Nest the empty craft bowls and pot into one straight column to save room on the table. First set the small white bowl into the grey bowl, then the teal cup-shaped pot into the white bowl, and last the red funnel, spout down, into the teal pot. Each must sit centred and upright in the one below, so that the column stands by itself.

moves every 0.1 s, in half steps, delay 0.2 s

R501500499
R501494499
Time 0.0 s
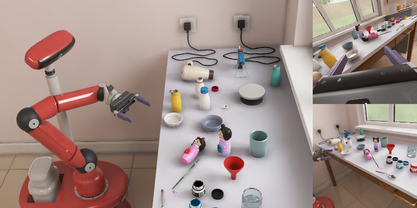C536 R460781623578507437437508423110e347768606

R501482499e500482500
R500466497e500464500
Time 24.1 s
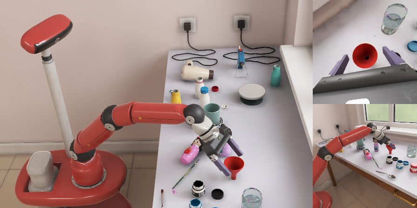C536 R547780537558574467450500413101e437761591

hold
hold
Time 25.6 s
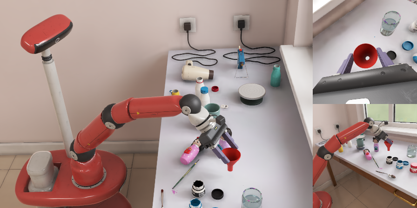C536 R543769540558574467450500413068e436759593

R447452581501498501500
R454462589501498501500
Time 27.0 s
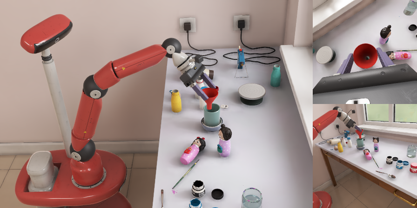C536 R532750607559575470455500411068e419743621

hold
hold
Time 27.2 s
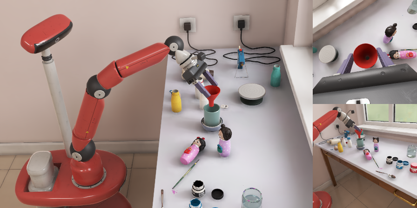C536 R534750611559575470455500411068e421744622

hold
hold
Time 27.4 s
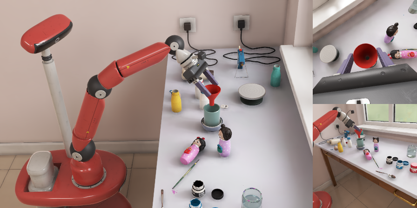C536 R535750612560574470455500411068e421744622

hold
R497498494
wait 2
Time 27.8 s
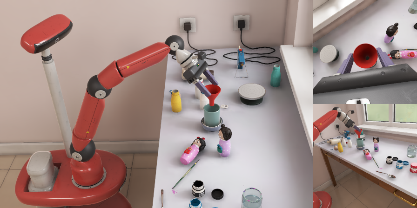C536 R535750612560574470455500411068e421744622

hold
R499512499
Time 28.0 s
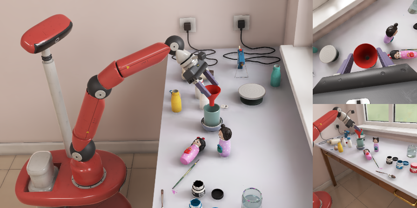C536 R535750611560574470455500411068e421744622

R499526499
R497540497
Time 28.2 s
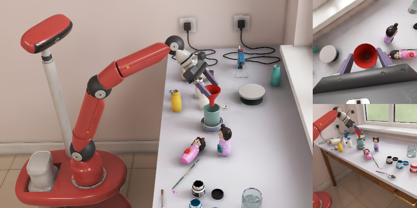C536 R535751611560574470455500411068e421744622

R496552498
R497554497
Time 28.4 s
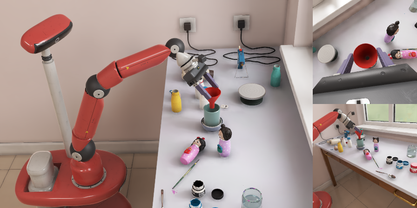C536 R535754611560574470455500411068e420743622

R499548499
R499538499
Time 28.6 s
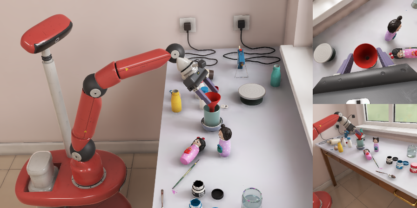C536 R535761611560574470455500411068e417742622

R497526497
R497514497
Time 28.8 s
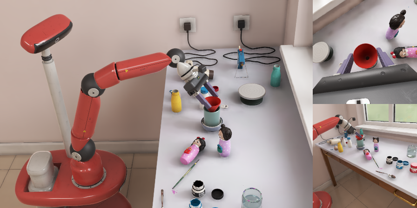C536 R535766611560575470455500411068e415742622

R499506499
R499502499
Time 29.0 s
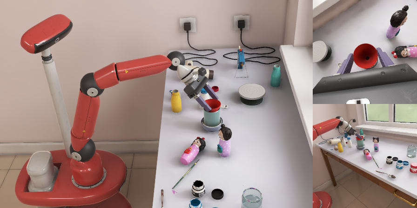C536 R535768611560574470455500411068e414742622

R499500499500500500532
hold
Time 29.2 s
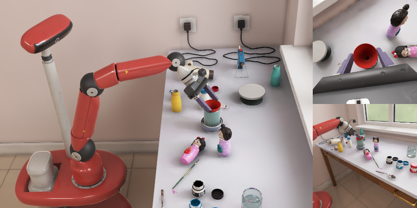C536 R535769611560574470455500411068e414742622

hold
hold
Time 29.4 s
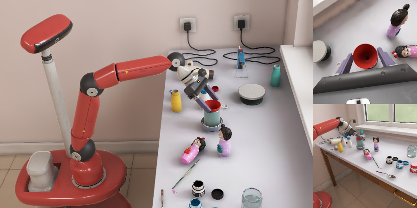C536 R535769611560574470455500411079e414742622

hold
hold
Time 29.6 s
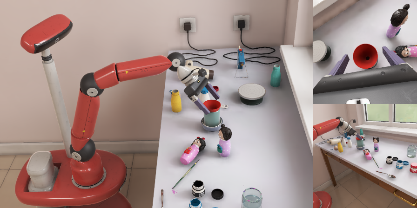C536 R535769611559574470455500411100e414742622

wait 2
R494486500500500500510
R489472502
R474454510
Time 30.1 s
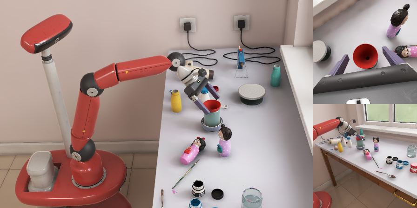C536 R535769611560574470455500411100e414742622

R461442517
R448438526
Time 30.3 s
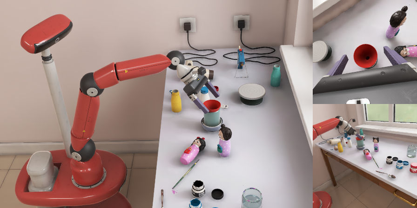C536 R534766611559574470455500411110e414741622

R441440530
R442450526
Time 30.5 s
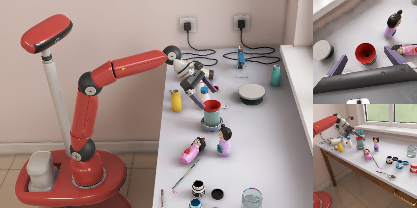C536 R530760613560574470455500411110e411741624

R451462521
R465474516
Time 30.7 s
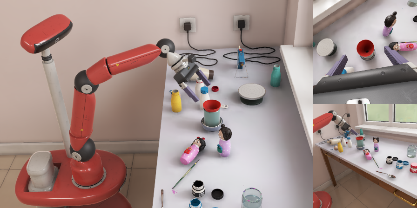C536 R524754617560574470455500411110e407740626

R477484510
R487492504
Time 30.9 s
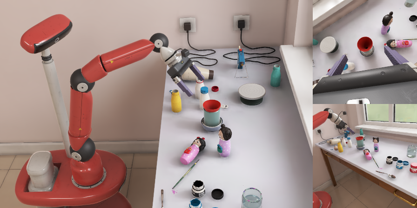C536 R519750619560574470455500411110e403739627

hold
hold
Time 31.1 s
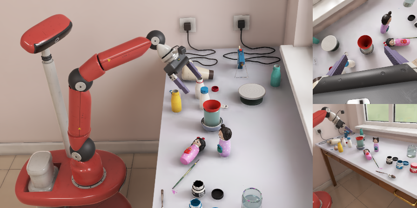C536 R516748620560574470455500411110e402738628

hold
hold
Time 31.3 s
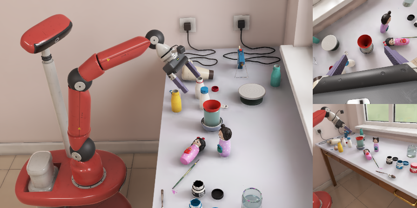C536 R516747621559574470455500411110e401738628

hold
hold
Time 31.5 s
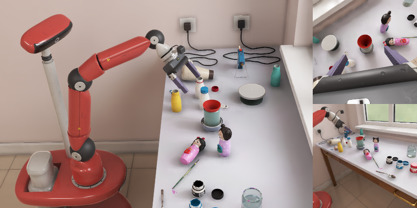C536 R516748621559575470455500411110e401738628

hold
hold
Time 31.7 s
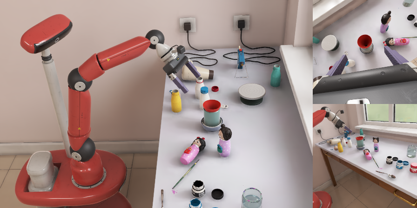C536 R516748621559575470455500411110e401738628

hold
hold
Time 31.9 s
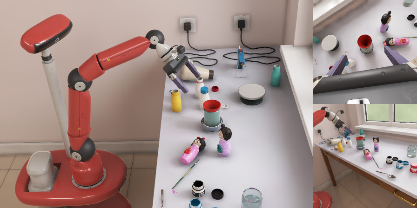C536 R516748621559575470455500411110e401738628

done
